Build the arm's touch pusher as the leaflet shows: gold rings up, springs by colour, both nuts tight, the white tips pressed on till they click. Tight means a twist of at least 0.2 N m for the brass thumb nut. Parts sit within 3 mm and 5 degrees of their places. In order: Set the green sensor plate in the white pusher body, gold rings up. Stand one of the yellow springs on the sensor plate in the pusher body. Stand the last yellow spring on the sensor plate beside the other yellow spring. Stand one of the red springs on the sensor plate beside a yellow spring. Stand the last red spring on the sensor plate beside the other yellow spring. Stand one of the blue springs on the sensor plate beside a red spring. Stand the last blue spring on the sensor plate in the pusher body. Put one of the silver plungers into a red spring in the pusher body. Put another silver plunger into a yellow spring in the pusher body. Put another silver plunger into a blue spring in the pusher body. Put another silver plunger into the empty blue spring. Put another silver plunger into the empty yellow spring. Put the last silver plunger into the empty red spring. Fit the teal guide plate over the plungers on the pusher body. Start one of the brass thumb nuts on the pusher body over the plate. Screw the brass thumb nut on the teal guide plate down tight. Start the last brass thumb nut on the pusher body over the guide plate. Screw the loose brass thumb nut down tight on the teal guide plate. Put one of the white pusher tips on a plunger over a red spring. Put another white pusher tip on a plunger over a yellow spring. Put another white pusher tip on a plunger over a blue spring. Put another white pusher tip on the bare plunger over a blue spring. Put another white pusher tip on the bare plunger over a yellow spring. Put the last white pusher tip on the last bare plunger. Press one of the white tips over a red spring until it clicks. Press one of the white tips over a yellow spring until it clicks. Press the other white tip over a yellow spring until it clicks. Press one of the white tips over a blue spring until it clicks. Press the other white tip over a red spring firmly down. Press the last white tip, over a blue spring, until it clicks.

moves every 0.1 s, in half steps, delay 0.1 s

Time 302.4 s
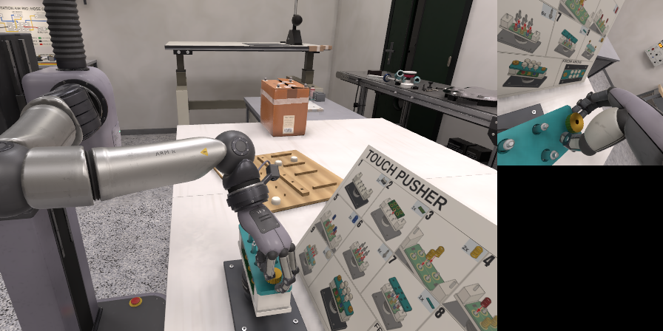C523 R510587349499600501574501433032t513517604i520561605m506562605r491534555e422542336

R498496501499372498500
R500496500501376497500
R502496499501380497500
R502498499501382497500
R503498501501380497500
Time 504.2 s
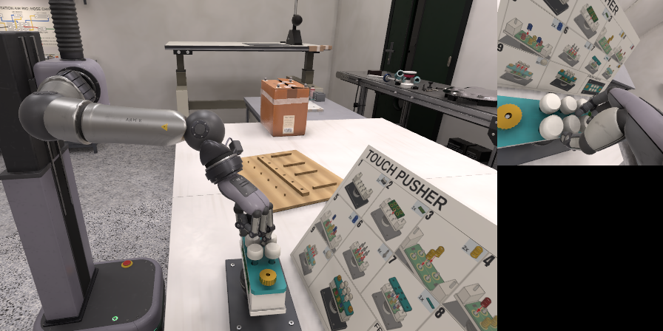C523 R502582368500600500581500441018t513518604i512561605m506536560r492534554e408536393

R498492507m500500501
R497480516
R495474529
R494484542
R494500544
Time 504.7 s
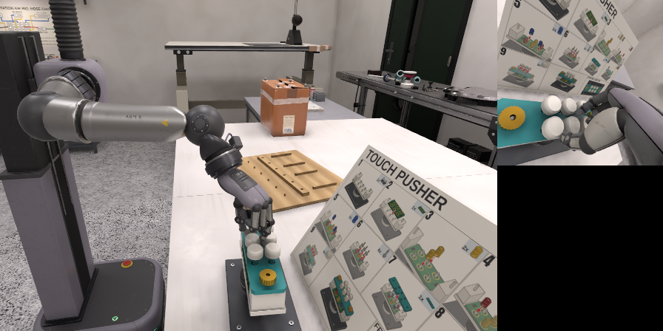C523 R502579371500600500581500441018t513518604i512561605m506536562r492534555e407537393

R496520531
R499528515
hold
R499508503
hold
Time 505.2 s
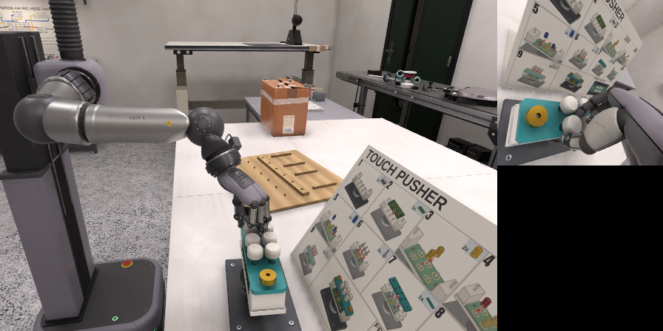C523 R501583376500600500581500441018t513518604i512561605m506536562r492534555e406537392

hold
hold
Rt500505500i500494500
hold
Ri500494500
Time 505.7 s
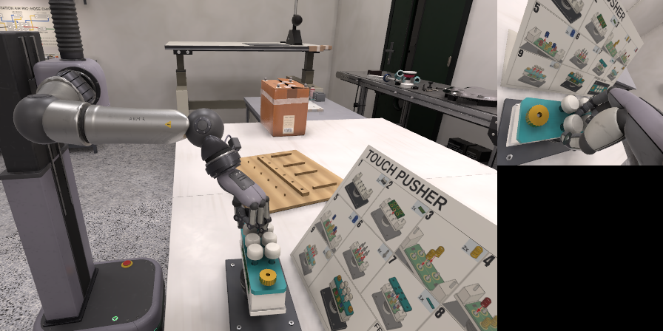C523 R501584376500600500581500441015t513520604i512558606m506536562r492534555e406538392

Rt500501500i500498500
Rt500505499i501494498
Rt501510498i502490497m500500498r500500497
Rt501510497i502490497m500500497
R501494502t501511497i501490497
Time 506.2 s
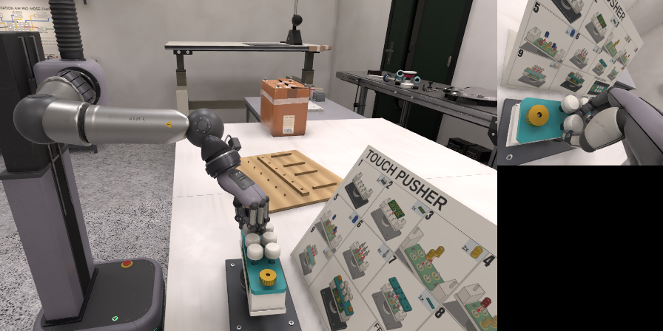C523 R501584376500600500581500441012t513521604i513555605m506536561r492534554e406538392

R501492502m500500497r500500498
R501490502i501489497r500500498
R499488503t501511497m500500497r500500498
Rt501512497r500500498
Rm500500497r500500498
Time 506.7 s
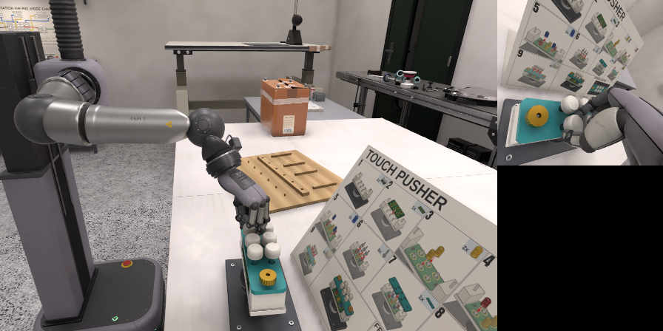C523 R501583376500600501581501441012t513521604i513555605m506536556r492534550e406538392

Rr500501498
hold
Rm500501499r500501499
Rt500507498i501493498
Rt500501500i500499500m500500501
Rt500499500i500501500m500499501r500499501
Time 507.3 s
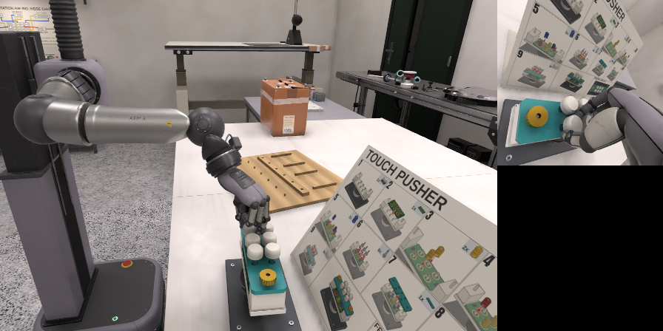C523 R501583376500600501581500441013t513520604i512556605m506537554r492535548e406537392

Rt500498500i500503500
Rt500497500i500504500
Rt500497500
Rt500499500m500500503r500500502
Ri500501500m500500505r500500504
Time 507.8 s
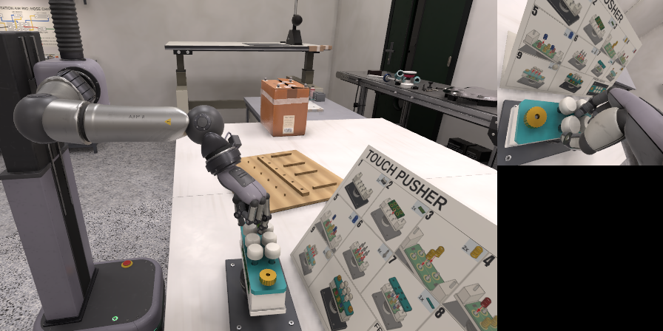C523 R501582376500600500581500441018t512517604i512560606m506536555r492534549e406537392

Rm500500505r500499505
Rm499501504r500500504
R499488503m499501503r500500503
R498460501m500500502
R494430500
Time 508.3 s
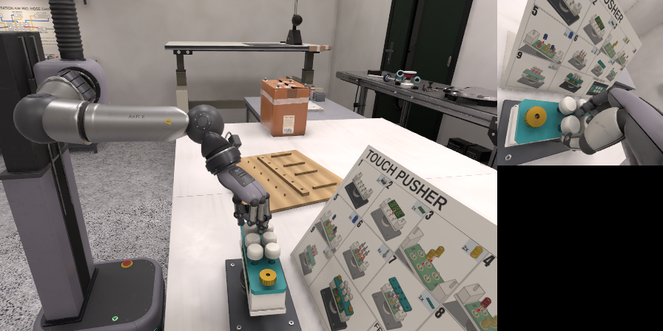C523 R501580376500600500581500441019t512517604i512561606m505536561r492534555e406537392

R482410498m500500501
R469408496
R453422493
R446440491
R448456491
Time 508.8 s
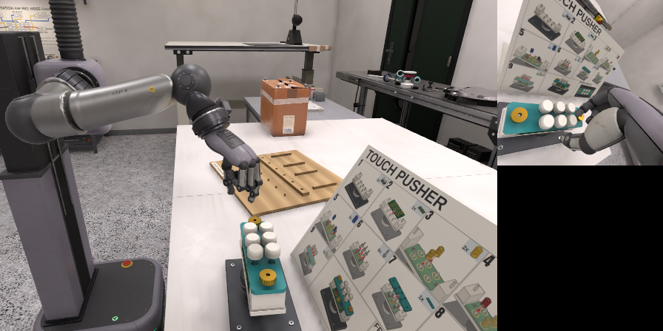C523 R494562374500600500581500441019t512518604i512561606m505536562r492534555e402539391

R460470495
R478482499
R492492501
hold
hold
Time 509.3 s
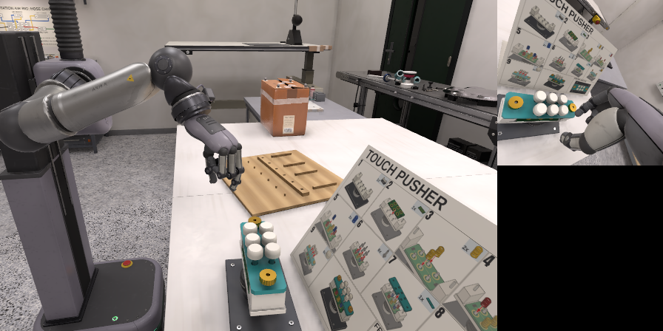C523 R489558373500600500581500441019t512518604i512561606m505536562r492534555e399541390

hold
hold
hold
hold
hold
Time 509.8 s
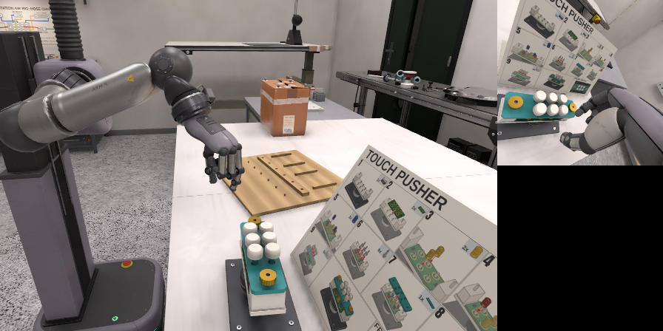C523 R489558373500600500581500441019t512518604i512561606m505536562r492534555e399541390

hold
hold
hold
hold
hold
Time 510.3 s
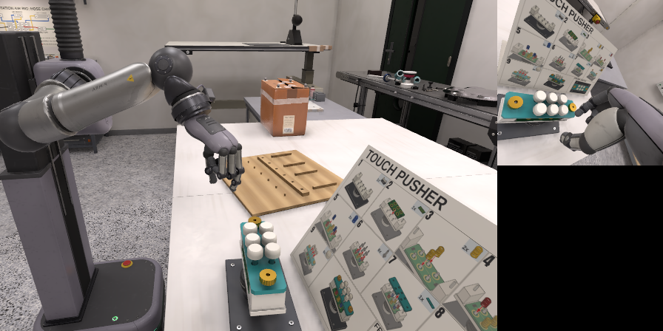C523 R489558373500600500581500441019t512518604i512561606m505536562r492534555e399541390

done
